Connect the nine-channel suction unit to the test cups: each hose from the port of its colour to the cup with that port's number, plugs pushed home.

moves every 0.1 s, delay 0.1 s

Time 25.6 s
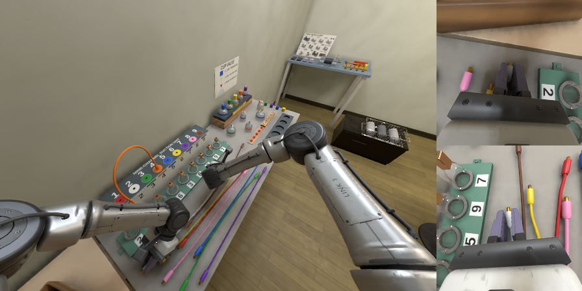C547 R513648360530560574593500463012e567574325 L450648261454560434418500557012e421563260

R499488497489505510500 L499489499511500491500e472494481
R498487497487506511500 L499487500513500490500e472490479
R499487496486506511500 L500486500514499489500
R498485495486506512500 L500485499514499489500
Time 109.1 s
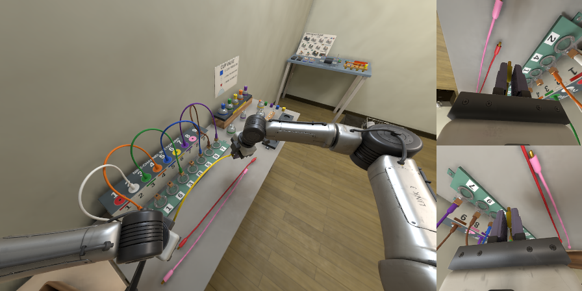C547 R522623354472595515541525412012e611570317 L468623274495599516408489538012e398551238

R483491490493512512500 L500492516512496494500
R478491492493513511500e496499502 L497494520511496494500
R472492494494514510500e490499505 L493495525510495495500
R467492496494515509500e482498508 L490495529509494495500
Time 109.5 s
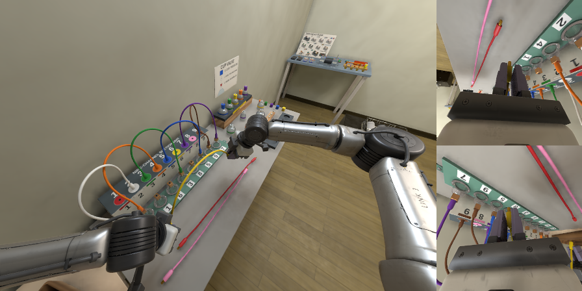C547 R516620350458590510520520404012e611571317 L468620281502594533405491530012e395552235

R463493496494515508500 L487496531509494495500
R462493497494516508500 L485497532509494496500
R462493497494516508500 L485498533509494496500e497507498
R461494499495516508500 L486498533508494496500
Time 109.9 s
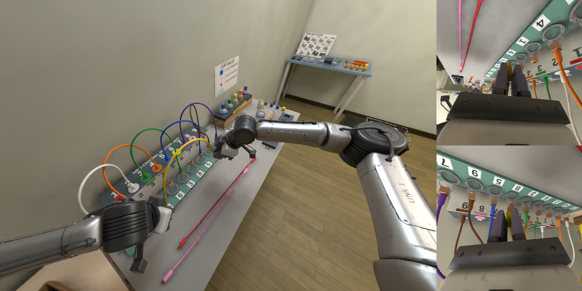C547 R501616348450585513495512401012e602570320 L463618294505589545402494521012e393556233

R459496504495515506500 L486501533507495496500
R456499509496515505500 L487505534506495497500
R455500515497513504500 L489507534505495498500
R455502519498511502500 L493509531503496498500e507510511
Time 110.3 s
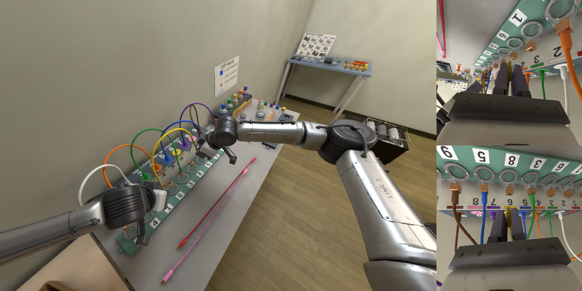C547 R483615349445582519472503404012e588571324 L457619308505584555401498512012e392560234

R458503520499508501500 L497509526502497499500e509505512
R461504518500505501500 L499508521
R470505515 L501507515
R479506511501501500500e474501499 L501507510
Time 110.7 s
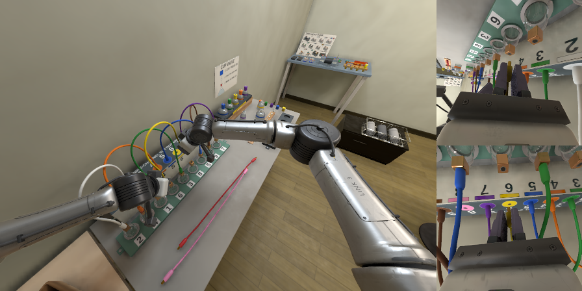C547 R464616356446581523460500408012e568573325 L455622320504582558400499508012e396563239

R488508506 L501508506
R495508503 L501509502
R499507501 L500507500500499500500
hold
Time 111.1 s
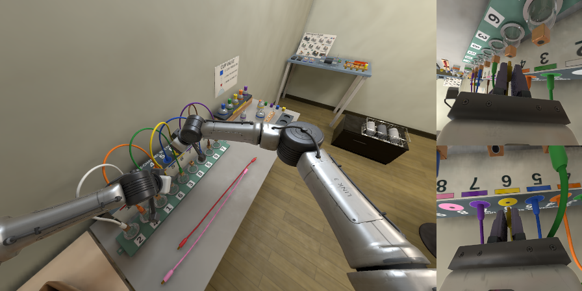C547 R458619359446581524459500409012e561574325 L455626323504582558400499508012e397566241

hold
R500500500 L500500501
hold
hold
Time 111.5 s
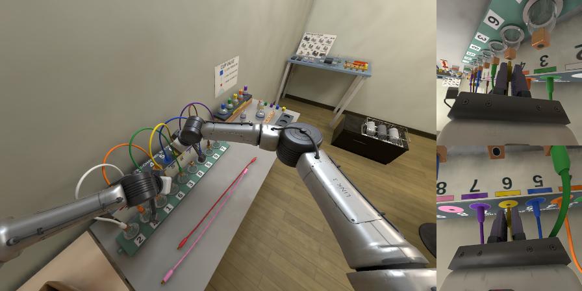C547 R458620360446581524460500409012e561575325 L455626323503582558400499507012e397566241

hold
R500501500 L500502500501500499500
R500502500499500501500 L500503500
R501503500 L500504500501500499500
R501503500 L500503500
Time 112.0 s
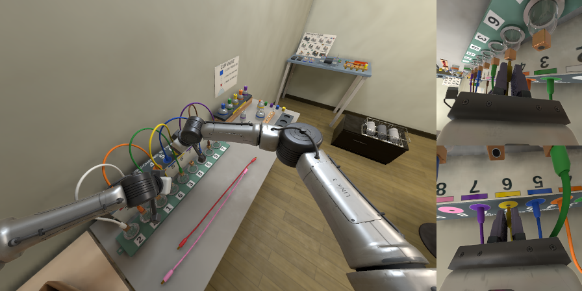C547 R458620359446581524460500409012e561575325 L455627323504581558400500507012e397567241

R500504500 L500504500
R500505500 L500505499499500500500
R500506499500500499500 L500506499
R501507499 L501507499
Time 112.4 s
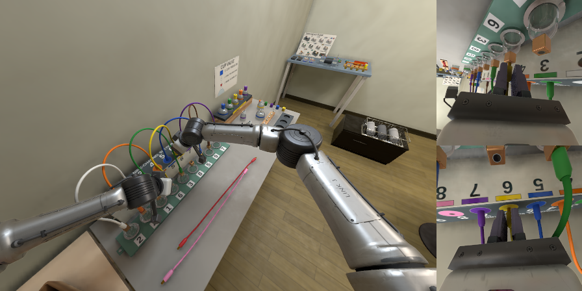C547 R458622360445580524460499409012e561576325 L455629323504581559400500507012e397568240

R501507499 L500506498499500500500
hold
hold
R502507498499501498500 L501507498
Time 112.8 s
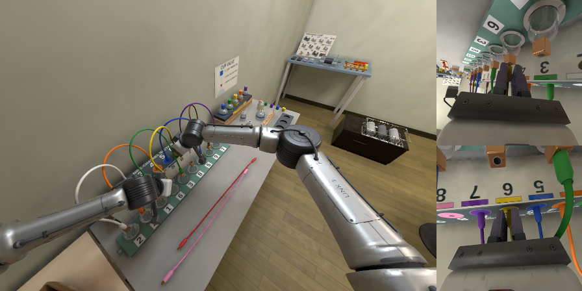C547 R458623359445580524460500409012e561577324 L455630323505581559400501507012e397569240

R502510498 L501510497498500500500
R502513497499500497500 L501512496497500500500
R503514496 L500512495
L500510496497500501500
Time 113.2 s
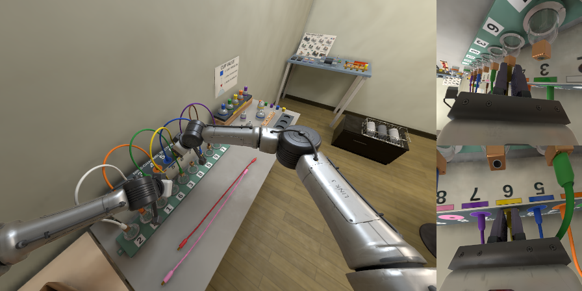C547 R458624359446581524459500409012e561578324 L455631322505581558400501507012e397570240

R502510497
R501505499499500500500 L500503498499499500500
R500499500500500501500 L500498500501500500500
R500498500 L500496500501500500500
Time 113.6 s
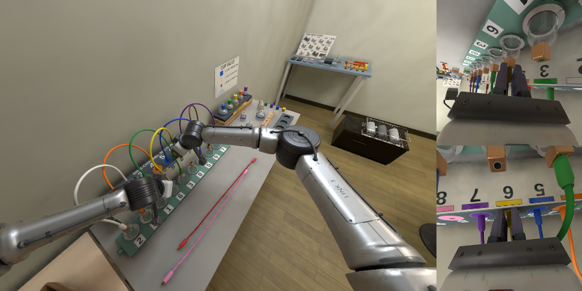C547 R458624359446581524459500409012e561578324 L455631322504581558400500507012e397570240

hold
hold
R500499500500500501511 L500499500501500500511
R500501500 L500501500
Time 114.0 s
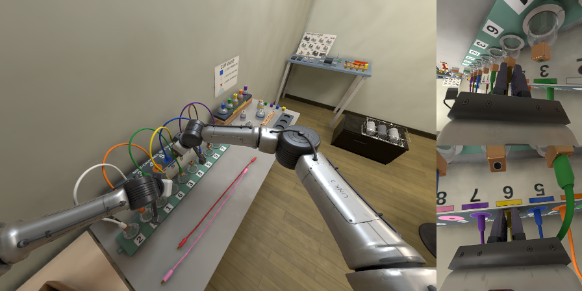C547 R458624360446581524459500409012e561577324 L455631323504581558400500507012e397570241

hold
hold
hold
R500501501
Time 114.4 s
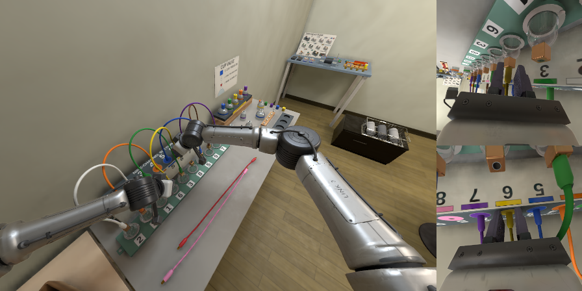C547 R458624359446580524459499409022e561578324 L455631323504581559400500507023e397571241

L500501500
hold
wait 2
R507496497 L499495493499500500500e498492497
R516490493500499498500e516488502 L499489485
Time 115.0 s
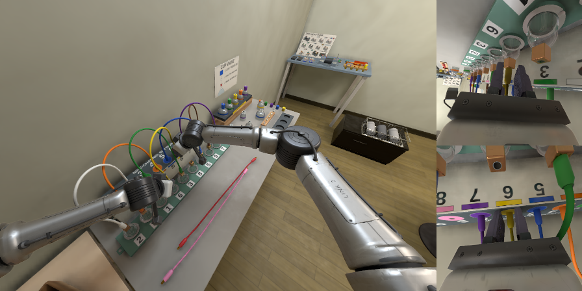C547 R459623359446580524459499409023e562577325 L455630322504581559400500507023e397569240

R526484487501497494500 L499485481496501501500
R532482483502494490500 L499485482493502503500
R535486482502492487500 L501488485491503504500
R534489480502491485500 L504492488490503504500
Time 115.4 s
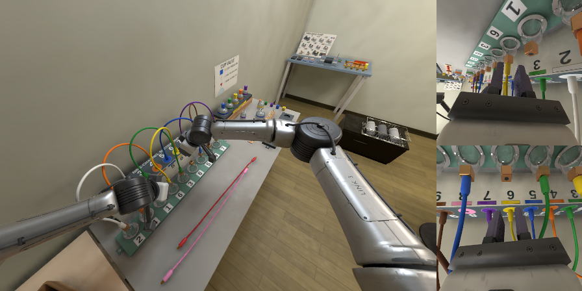C547 R470616354452585523465505407023e570571325 L454624315503585553400498509023e395563237

R530494479503490483500 L508496491490503504500
R526498480503490482500 L510499493490503504500
R524501480503490482500e503485499 L511500494490503504500
R524501480503490483500e503483498 L511500494491503503500
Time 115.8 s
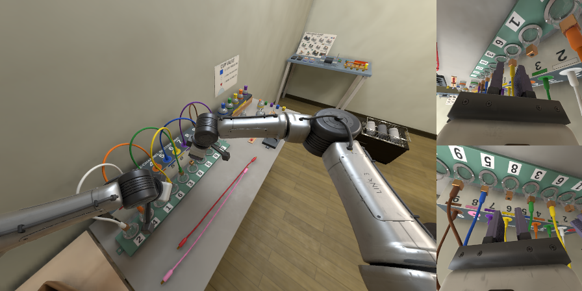C547 R482614346471593522481517403023e576564325 L458623311501592540401494514023e398558240

R524501481502490483500 L512500494491503503500
R525502482502491483504 L512501493491503504504
R525501487503491483500 L511500493490503505500
R525504493503490483500 L510503491488503505500
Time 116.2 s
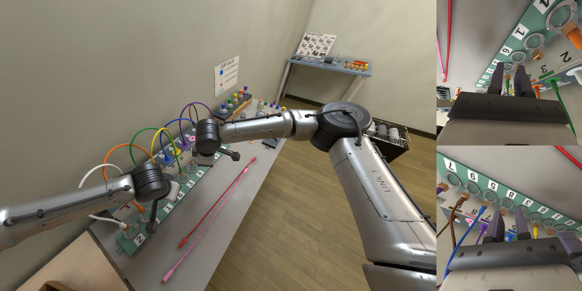C547 R493615338491597524500524403023e578558324 L463623308497596527402492520023e403556245

R526507500503490483500 L510505489486504505500
R527510505502491483500 L510507487484505506500
R527512510502491484500 L509509486483506507500
R527513514503491485500 L508510485483506507500
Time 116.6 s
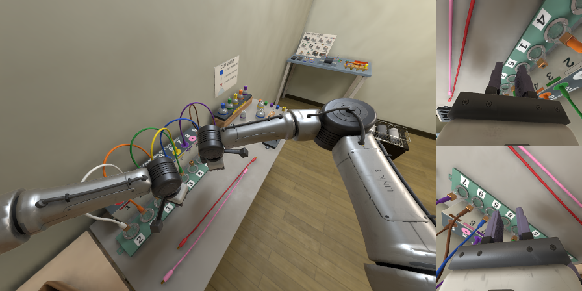C547 R504618339512595528520525405027e579556324 L467626303490599506405489528027e410556251

R527513516503491485500e501499500 L508509485483505507500
R527513515503491484500e501498500 L507509485483505507500
R527512515503491484500e501499500 L508509486483505507500
R527513515503491485500e501502500 L508509486483506507500
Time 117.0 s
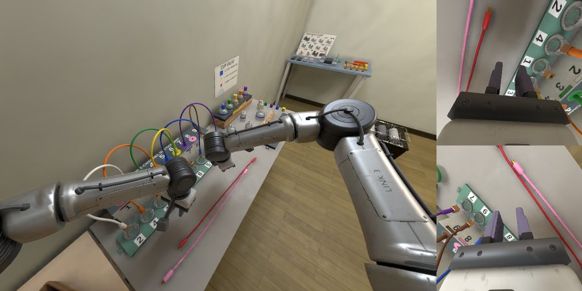C547 R516625345528589535538523411027e580557323 L471631297480596482409488539027e418558257

R527513516503492485500e502502500 L508508486483506508500
R527513516503492485500e501502500 L507508486482505508500
R526512515502491485500 L508507486482505507500
R525512515502491485500 L508507486483505507500
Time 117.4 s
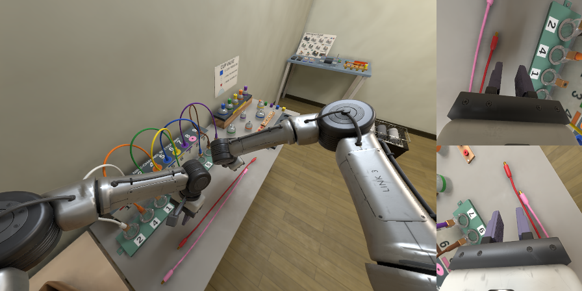C547 R527630352542579544554517417027e581557324 L474634291468586460413491549027e428562263

R526512515503491485500 L508507486483506507500
R525512515503491485500e507514501 L508507487483506507500e527506510
R523510514503492486500e507514501 L507507488485505506500e529500509
R520509512502493488500e504509501 L506505490487504505500e524502506
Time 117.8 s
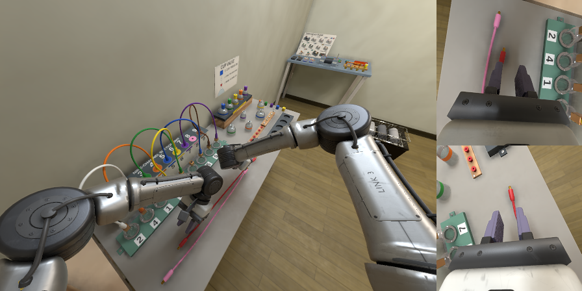C547 R538635359552567553567506426027e582560324 L478637285456570443418496558027e438567268

R514507509502495491500e504505500 L504504493490503504500
R509504505501497495500e505506500 L502502495494502503500
R505503502501499497500e505508500 L501501497497501502500
Re504507500
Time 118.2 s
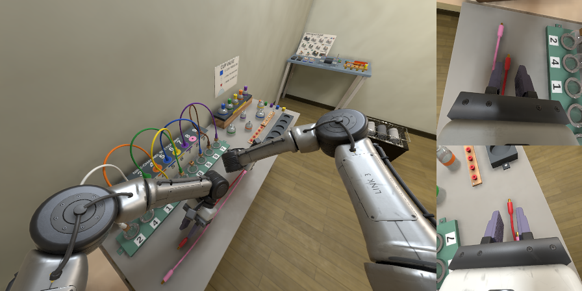C547 R544638363556559558572500431027e584564324 L479638282451559436421500561027e445569270

R500501501
R500499501500499500500
hold
hold
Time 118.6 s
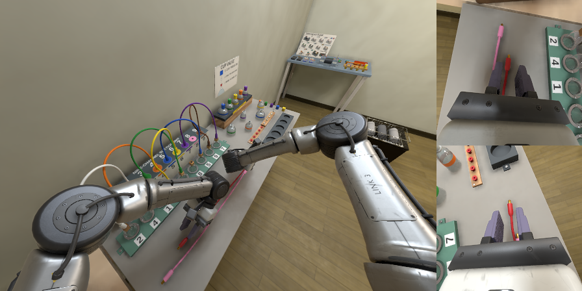C547 R544638363556558559572500431027e585566324 L479638282450559436421500561027e446569270

hold
R504506504 L496506495
R509512509 L492512491
R511517511e509514499 L490516488
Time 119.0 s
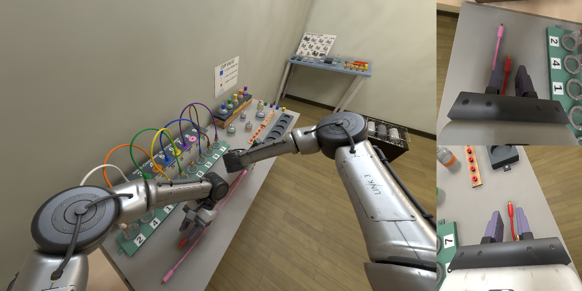C547 R545639364556558559572500431027e586566324 L478640281450559436421500561027e445569270

R510517511e510519499 L491516489499501500500
R508516508e507516500 L493515492
R505513506 L496513495
R502508503 L498508497
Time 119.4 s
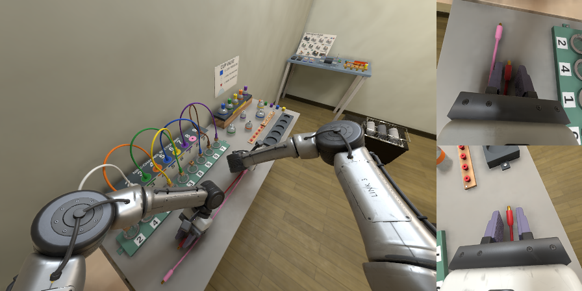C547 R549646368556559559572500431027e588573324 L475646277450558436421500562027e442573269

R501503501
R501502500500500501474 L500502499500500500473
hold
hold
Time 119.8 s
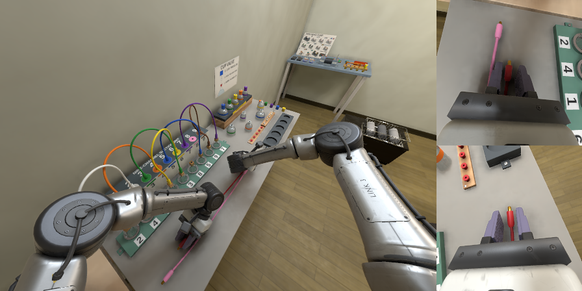C547 R549647369556559559572501431026e588574324 L475647277450558436421500562027e442574269

hold
R500502501500500500500 L499502499
hold
hold
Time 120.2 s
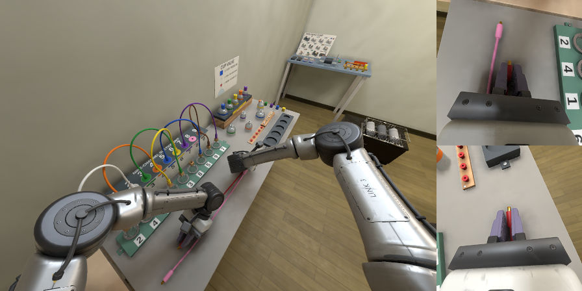C547 R549647369556559558572500431012e588574324 L475647277450558436421500562012e442574269

hold
R499500499498500503500 L499500498504499499500
R498497498496500506500 L498497498507498498500
R497492496495500509500 L498492497511498497500
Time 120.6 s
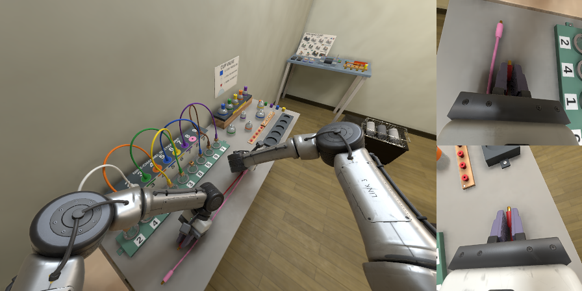C547 R549647369554561557572501431012e589574324 L475647276451561438421498561012e441573269

R497489496493500512500 L499488498514498496500
R496487495492500514500 L499487498516497496500
R495486494491500515500 L499487498517497496500
R495486494491500515500 L498486497518497496500e483473490
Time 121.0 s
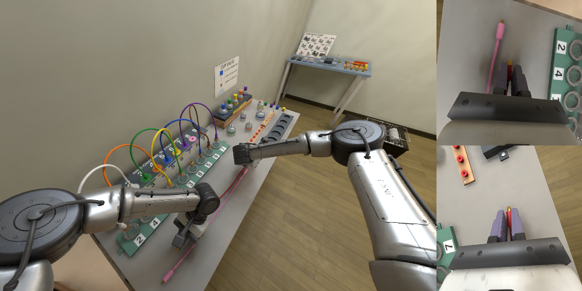C547 R548642367542576550572506431012e597571322 L474642275456575451419490557012e434565266

R496487495491500515500 L499485498518497495500
R496486494491500515500 L499485498517497495500
R495486494490501515500 L499486497517497495500
R495486494490501515500 L499486497517497496500
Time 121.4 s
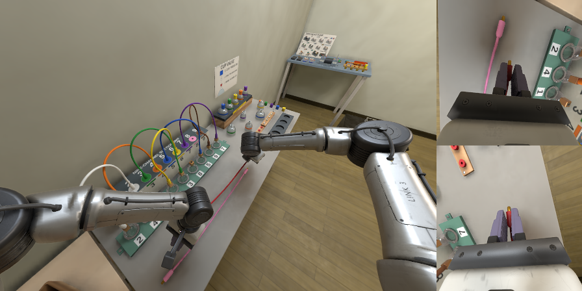C547 R545635364521591536569512429012e608568318 L474635274464590474415480548012e425553260

R495486494491500515500 L498485498518497496500
R494486493491501515500e516497492 L498486498518496496500
R492487490491502515500e513495493 L499487498517495496500
R489487486492504514500e509498495 L499488498516493496500
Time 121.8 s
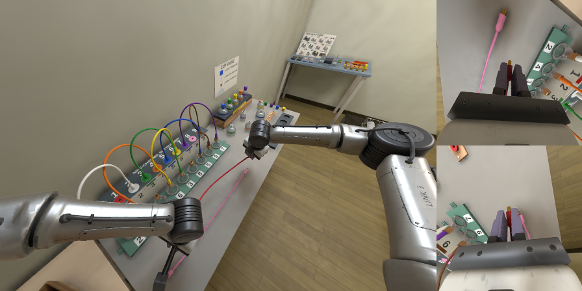C547 R543630361503597525565516426012e613567316 L473630273469595494412474539012e420546255

R486489483492505513500 L498489497515491496500
R484491480492506512500 L498490496515490497500
R483492479492506512500 L498491496515489497500
R483491478492506512500 L498492497514489497500e496490493
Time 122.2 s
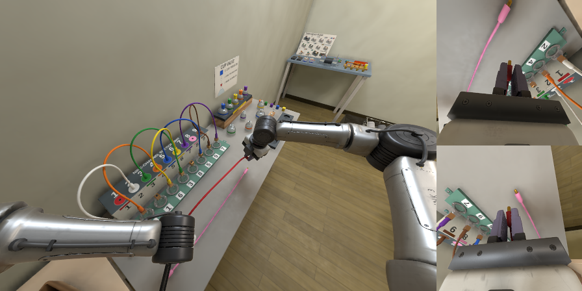C547 R537625353486598513556519419012e617567314 L472625272473595512406471520012e416541251

R482491478493507512500 L498491497514489497500
R481491478493507511500 L497490497514488497500
R478492478492507511500 L495491498514488497500
R471492477492507511500 L492491500513488497500
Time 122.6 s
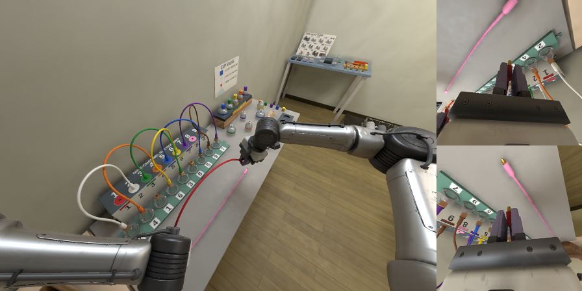C547 R530622344471596505544518412012e619568313 L471621270474592528404473497012e414538248

R463493476493508510500e488497507 L488492503512487497500
R456495477495508508500 L483493507510487497500
R452496478496508507500 L480494509508487498500
R450497478496507506500 L479495510507488498500
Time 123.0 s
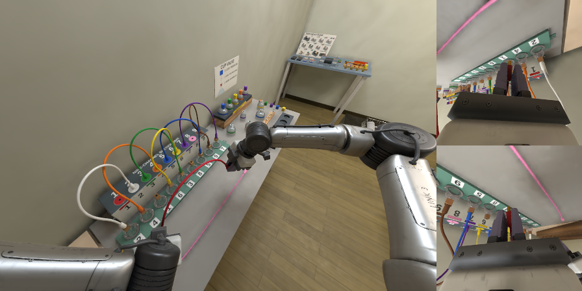C547 R513619333459591500531514406012e613567316 L465618272471588538405479475012e410537243

R450498478495507506500 L479496511507488498500
R449498479496507506500e460498514 L479496511506488498500e487499488
R449498479496507505500 L479495511506488498500
R450497479496507505500 L478495510506488498500
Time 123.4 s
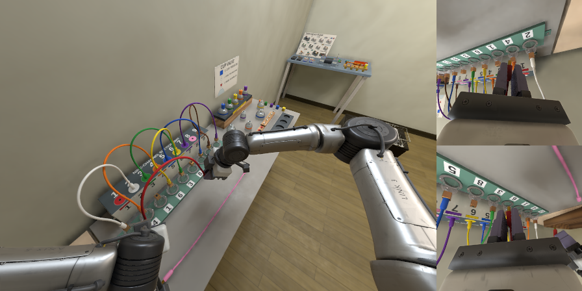C547 R492618323451587499520510403012e598568322 L456616277466585540411485457012e404538238

R450498479496508505500 L479495510506488497500
R451498480496508505500e455502506 L479495511506488497500
R454499481497507505500e459502504 L478496512506489498500
R460501486497507505500e465504502 L476498516505489499500
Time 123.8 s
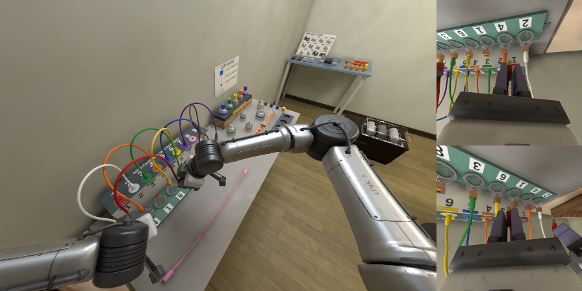C547 R471617314445584500508505400012e579568325 L447614281462583541420493441012e399539233

R467504492497507504500e469505500 L473500520504488499500
R473508498498507502500 L469503525503488498500
R476509500498507502500 L465503529502489498500e492509493
R477509502499505502500 L464503530502492499500e495504496
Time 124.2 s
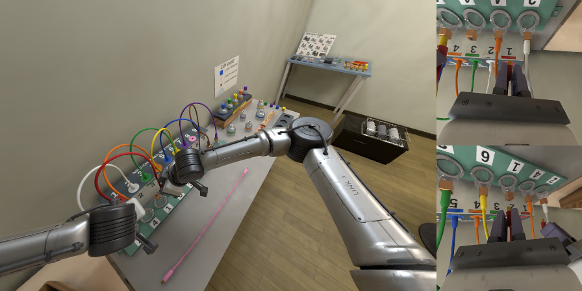C547 R457620311442581502498501400012e565570325 L434614290457582539431498427012e395541229

R481509503500503501500 L467504528501495500500
R485507502500502500500 L474504522
R490507501 L482505516500499500500
R495508500 L490507509
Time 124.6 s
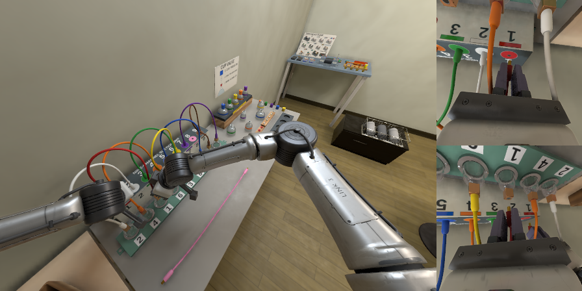C547 R449623312441581504493500400012e557574324 L421616301455582536437499423012e393544228

R498509500 L496508504
R499506500 L499506501
R500503500 L500503501
hold
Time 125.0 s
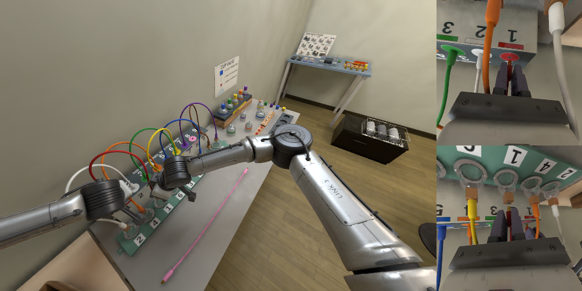C547 R448626312441581504493500400012e555576324 L419619302455582536437499422012e392547229

hold
R500500500
hold
L500500500
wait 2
R500501500 L500502499501499501500
R500503499500500501500 L501503499502499501500
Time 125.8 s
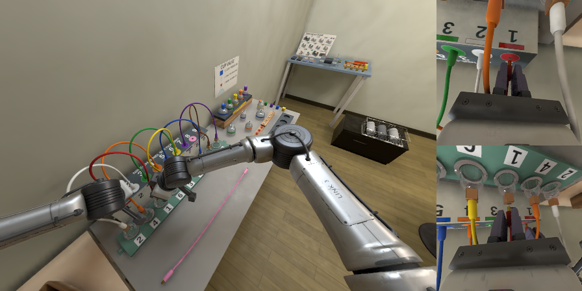C547 R448626312441581504493500400012e555576324 L419619302455581536437500422012e393547229

R500504499 L501503500
R501504499 L500503500
R501504500 L500504500
R501505500 L500505499
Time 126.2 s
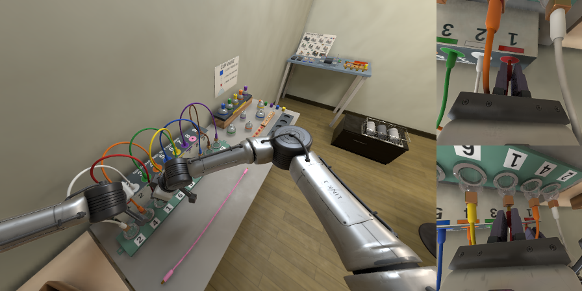C547 R448628311440580504493500400012e555577324 L419621302454581537437500422012e393548229

R500506500500500499500 L500506499
R501507500 L500508498499500499500
R501506499
hold
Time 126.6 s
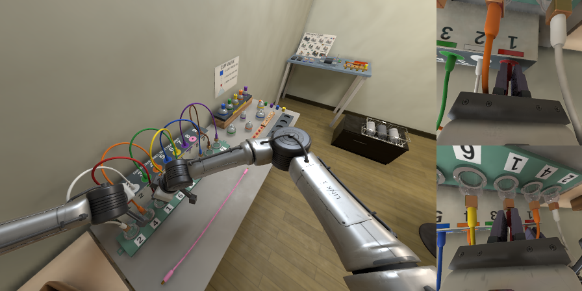C547 R448629311440580504493500400012e555578323 L420622302454580538437501422012e392549230

hold
hold
R502506499 L501507498
R502508499500500498500 L501509497
R503510498500500497500 L501510497498500498500
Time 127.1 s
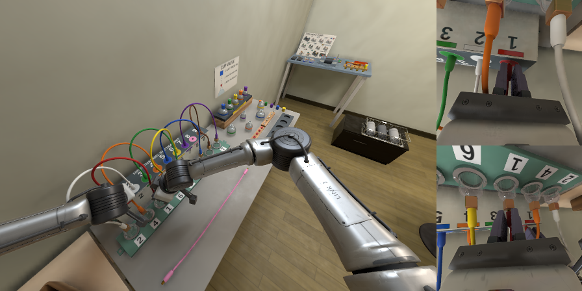C547 R448630311440580504493500400012e555579323 L420622302454580538437501422012e392549230

R503511498 L501510496
R502510498
R502507498 L501507497
R501502499500500499500 L500502498499499500500e502498502
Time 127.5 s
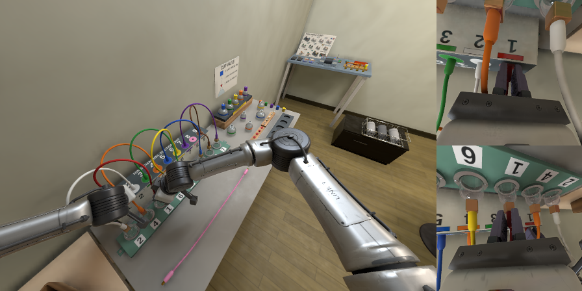C547 R449631311441580505493501400012e555579323 L420624302455581538437501422012e392550229

R500497500500500501500 L500498500500499501500e503495502
R499496500 L500497500500500501500
hold
L499497500
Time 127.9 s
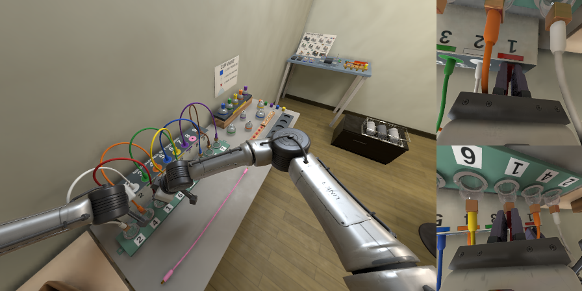C547 R448631311440580505493501400012e555579324 L420623302454581537438501422012e393549230

hold
R499497500
R499501500 L499499500
R499504500500500501511 L499500500500500501511
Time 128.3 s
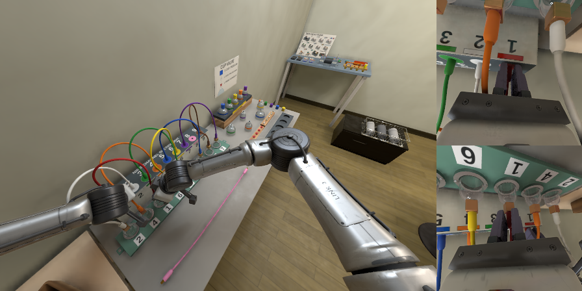C547 R448631311441580505493501400012e554579323 L419624302454581537437501422012e392549230

R500503500 L499501500
R500502500
R500501500 L500502500
hold
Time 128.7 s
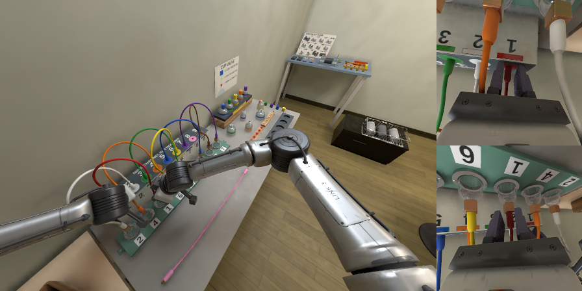C547 R448631311440580505493501400023e555580323 L419624302454580537437500422023e393549230

hold
hold
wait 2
R508495499e508491502
R516489499500500499500e514486503 L501500499
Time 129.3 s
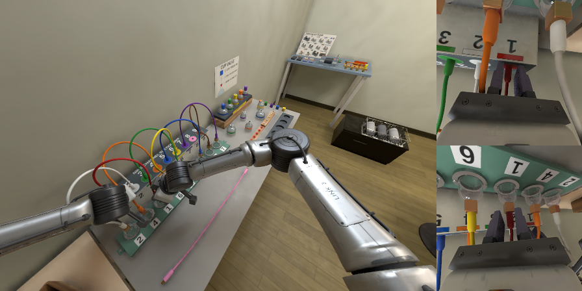C547 R448631311440580505493501400023e555580323 L419624302454580537437500422023e393549231

R521484498502498495500e512484502 L506495495
R520484497504495491500e508479501 L513490489499500500500e500493500
R517487495506493487500 L520486484495503500500e504486500
R515494493507492485500 L526486480491506499500e507483500
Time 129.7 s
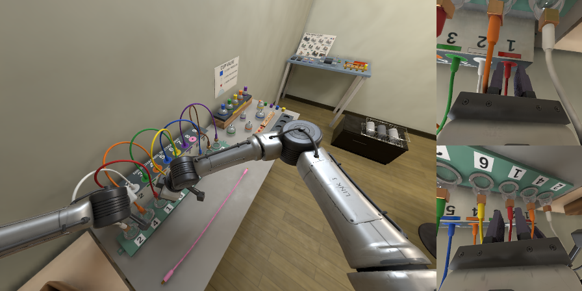C547 R457625310447585506498505400023e560573324 L423622299454581536437499422023e393548230

R512497490507491484500 L529485478488509499500e508482501
R512499491507492484504 L529489479485510498500e509486504
R515501496507492484500 L528494481484511498500e510489507
R519503501507492484500 L527497484484511499500
